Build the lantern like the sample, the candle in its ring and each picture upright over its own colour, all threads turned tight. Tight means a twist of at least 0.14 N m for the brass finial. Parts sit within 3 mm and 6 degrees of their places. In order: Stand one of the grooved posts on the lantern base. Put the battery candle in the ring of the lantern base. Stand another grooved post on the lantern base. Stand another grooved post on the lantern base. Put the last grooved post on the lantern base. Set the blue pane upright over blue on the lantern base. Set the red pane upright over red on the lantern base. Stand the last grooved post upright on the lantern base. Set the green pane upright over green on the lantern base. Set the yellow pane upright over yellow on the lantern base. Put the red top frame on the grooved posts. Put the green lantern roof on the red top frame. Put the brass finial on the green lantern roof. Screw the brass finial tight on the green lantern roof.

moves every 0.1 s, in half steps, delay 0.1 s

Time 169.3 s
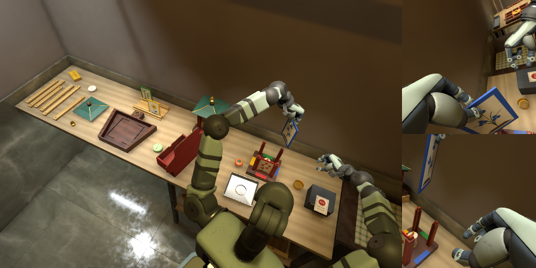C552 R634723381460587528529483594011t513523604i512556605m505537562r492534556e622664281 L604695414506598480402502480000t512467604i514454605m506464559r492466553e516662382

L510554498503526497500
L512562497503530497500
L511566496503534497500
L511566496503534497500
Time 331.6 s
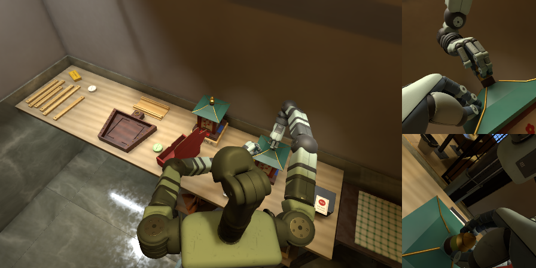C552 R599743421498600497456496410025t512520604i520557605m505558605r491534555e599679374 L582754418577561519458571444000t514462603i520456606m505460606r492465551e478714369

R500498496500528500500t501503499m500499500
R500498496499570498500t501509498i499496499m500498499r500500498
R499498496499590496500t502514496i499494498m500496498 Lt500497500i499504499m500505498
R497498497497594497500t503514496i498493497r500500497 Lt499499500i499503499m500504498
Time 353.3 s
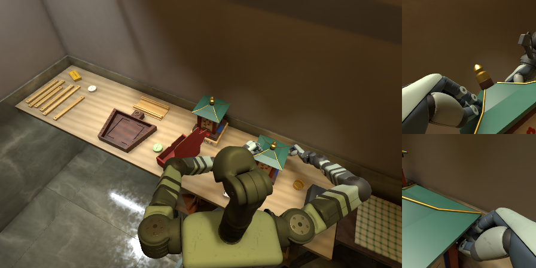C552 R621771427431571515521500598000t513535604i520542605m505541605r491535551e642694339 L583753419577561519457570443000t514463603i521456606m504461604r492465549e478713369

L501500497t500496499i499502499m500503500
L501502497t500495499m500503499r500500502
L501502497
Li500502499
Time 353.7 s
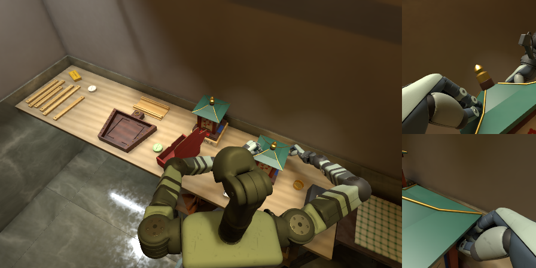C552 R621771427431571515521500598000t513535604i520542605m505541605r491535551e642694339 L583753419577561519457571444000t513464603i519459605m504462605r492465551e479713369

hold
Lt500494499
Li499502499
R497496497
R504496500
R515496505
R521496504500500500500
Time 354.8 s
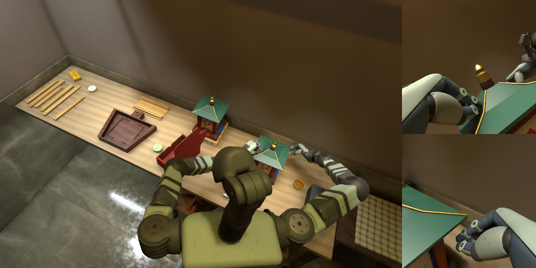C552 R629768427431570515521500598000t513535604i520542605m505541605r491535551e642694338 L583753419577561519457571444000t513463604i520458605m504462605r492465551e479713369

R526456479499494498500t500493500i501509501m501509500r500499503
R511438478502488495500t500489500i500513500m500514500r500499504
R497424475501484493500t500489501i500512501r500499504e514466464
R488418475501480493500i500507500e511470468
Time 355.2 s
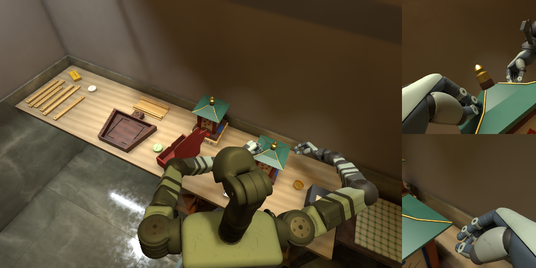C552 R634757423431572511515499599010t513528604i520551606m505551605r491534554e645688331 L584753419577561519457571444000t513463604i520458605m504462605r492465551e479713369

R482422477501476493500t500499500i500501500m500500501r500500501
R471436486501474491500t500498500i500502499m500502500
R457450494502472488500t500495500i500505500m500505500
R444464499502470488500t500491500i500509500m500509500
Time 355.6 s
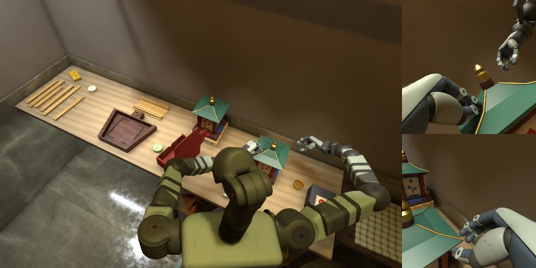C552 R629742419435576499496498600019t513524605i520555605m505555605r491534555e645682329 L584753419577561519457571444000t513463604i520458605m504462605r492465551e479714369

R437474504502468488500t500490500i500509500m500510500
R433480505502468488500
R431480506502468488500
R433480505502466488500
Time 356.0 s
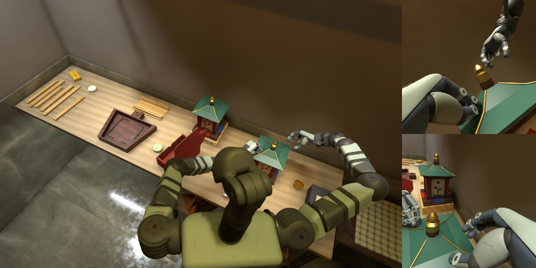C552 R615737420444581486472498596039t513514605i520565605m505565605r491534555e641674336 L583753419577561519457571444000t513463604i520458605m504462605r492465551e479713369

R433482505503466490500i500501500
R439488503503472490500
R449496501501476491500
R468508500500484496500
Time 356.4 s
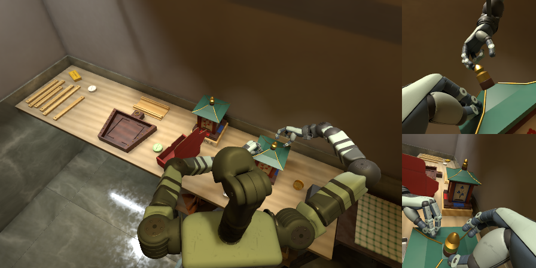C552 R602735421455586475450500587040t513513605i520565605m505566605r491534555e634669344 L583753419577561519457571444000t513463604i520458605m504462605r492465551e479713369

R487520501501494497500
R497528499
R499528496
R499516496
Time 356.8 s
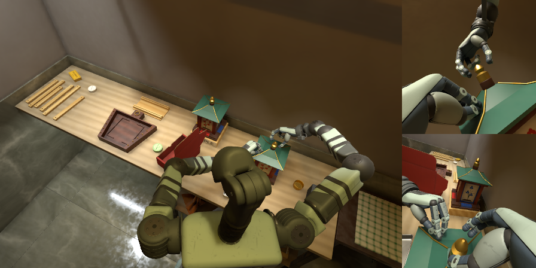C552 R600739421458587472445500584040t513513605i520566605m505566605r491534555e633670347 L583753419577561519457571444000t513463604i520458605m504462605r492465551e479713369

R497504497
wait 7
Lt500498499i499501499m501502499
hold
Li500501499m500501499
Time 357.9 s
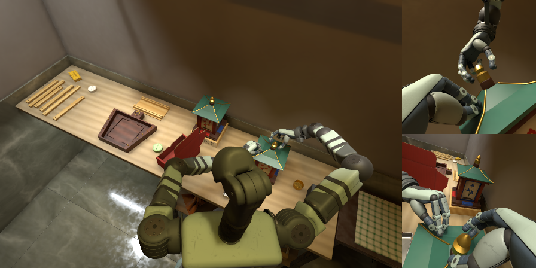C552 R600741421458587473446500584040t513513605i520566605m505566605r491534555e633671347 L583753419577561519457571444000t513463604i520458606m505462605r492465551e479713369

Lt500494498i499503499m499503499
Rt500502500i500499500 L501498497
R499498498t500507500i499497500m500497500r500500499 L502494499r500501501
R500500500503500501500t500503500i500497500r501500500 L507494501m500503498
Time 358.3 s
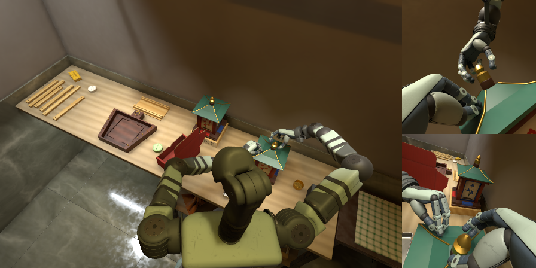C552 R600741421458587473446500584040t513514605i520565605m505566605r491534555e633671347 L584753419577561519457571444000t513463604i519458606m505462605r492465551e479713369

R499504498t500505500 L511494506t500498499i500502499m501499499
R499506496500500500500t501510498i500494499m500495499r500500498 L509498505m501497499r500500501
R499506496t500500499i500499500m501500500r499500500 L504502500t500497499m500498499r500500502
R497504497t500498500m500499500 L501504497t500493498i499504498m500501499r500500501
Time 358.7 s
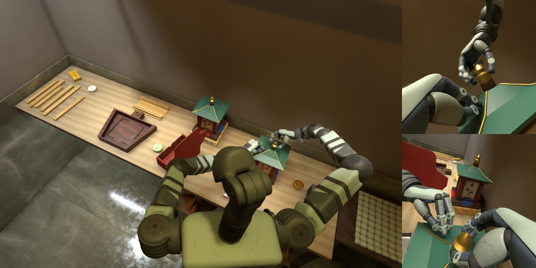C552 R600743421458587473446500584028t513521604i520560605m505561605r492534554e633672347 L586752420577561519457570443000t514463604i520458606m505461604r492466552e481713369

R497504497t500495501 L499506496t500490496i498506497m499504498r500500499
Rr500500501 Lt499497499i499503499m500501500r500500498
Lt499500500i500501500m500499501r500500498
Rt500502500i500499500m500499500 L499502498t500497499i499503499m500505499
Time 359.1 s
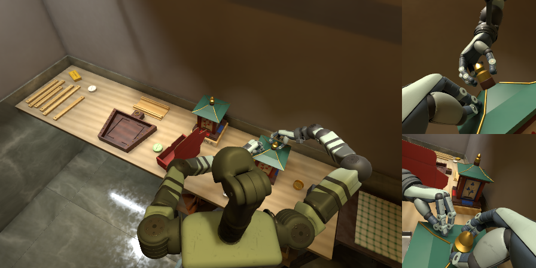C552 R600744421458587473446500584033t513517605i520562605m505562605r491534555e633673348 L586753420577561518457571444000t513461603i520458606m505460604r492466552e482714368

Rt500506500i500495500m500496500 Lm500502499r500500501
Lt500495498i498506498m499506498r500500501
Rt500505500i500495500m500496500 Lt500496498i498505498
Rt500500499i500495500m500496500 Lt500496499
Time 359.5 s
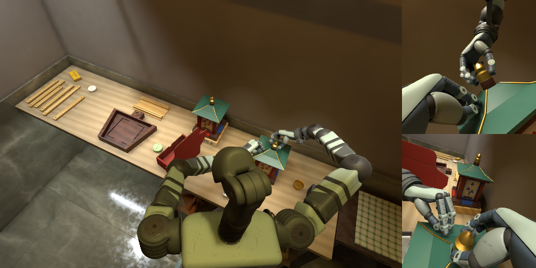C552 R600744421458587473446500584025t513521605i520557605m505558605r491534555e633673348 L586753420577561519457571444000t514461603i521457606m505461605r492466552e482714368

Rt500499500i500496500m500496500
Rt500506499i500498500m500499500
Rt501518495i499495498m500495498r500500498
R499500498500502500500t502525492i499492497m500492496
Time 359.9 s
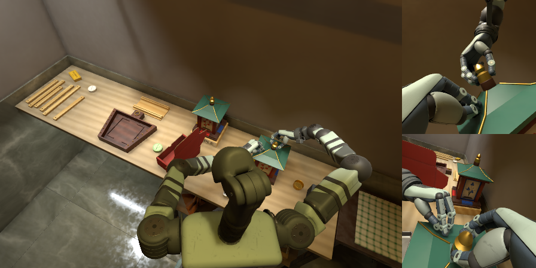C552 R600743421458587473446500584022t513521605i520554605m505556605r491534555e633673348 L586753420577561519457571444000t513462604i520458605m504462605r492466552e482714368

R499498498500514500500t502522493r500500497
R499498496500526500500t502521493i498490497m500490496
R500498496500534500500t503524491i498489496m499488495r500500498e523506467
R500498496500536500500t505526490i498488496m499487495r500500498
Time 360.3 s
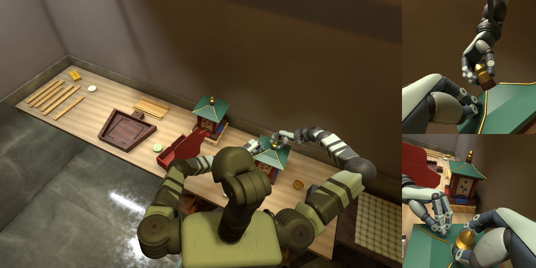C552 R600744421454586479457500590019t511524604i520554605m506556605r491534552e635673345 L586753421577561519458571444000t513462604i520458605m504461605r492466552e482714368

R501498497500536500500t506527489m499486494r500500498
R502498499500536500500t507526490r500500498
R501498497500536500500t508524491i498489496m499486494r500501498
R501498497502536499500t508523492i498490497r500501498
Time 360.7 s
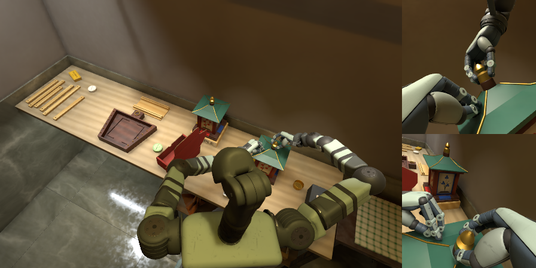C552 R600744421451586491483500598018t509524604i521553605m506557605r491534550e640674337 L586753421577561519458571444000t513462604i520458605m504461606r492466552e482714368

R501498497503536501500t509521493i498491497m499487495r500501498
R501498497501538502500t509520493i498492497m499488495r500501498
R501498497500538500500t510519494m499489495
R500498496500536500500t511517495i498493498r500501499
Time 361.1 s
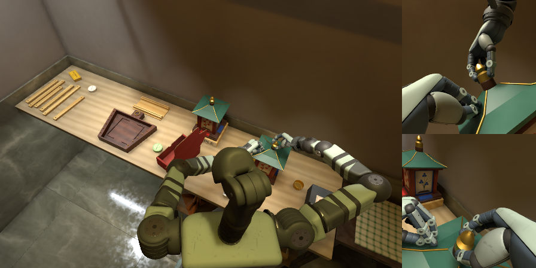C552 R600743421450586505510500600019t509524604i521554605m506557605r491535548e643676331 L586753421577561519458571444000t513462604i520458605m504461606r492466552e482714368

R499498496501536502500i498491497m499490496
R499498496501534502500t511518494i498490497
R497498497500522500500
R496498500500510500500t512519494i497488496
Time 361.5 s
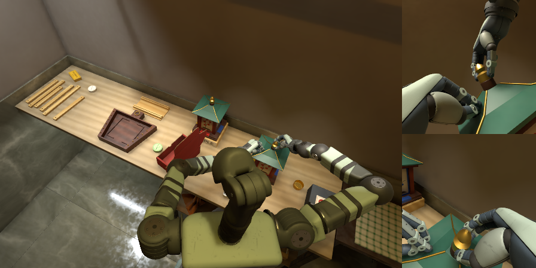C552 R601744420452586517534500594018t509524604i521555606m505555605r491536547e644676330 L586753421577561519458571444000t513462604i520458605m504461605r492466552e482714369

R496498500t512520493m499490496
Rt513521493i497487495
Rt511517495i498490497m500492497
Rt504506499i499496499m500497499
Rt500499500i500501500m501500500
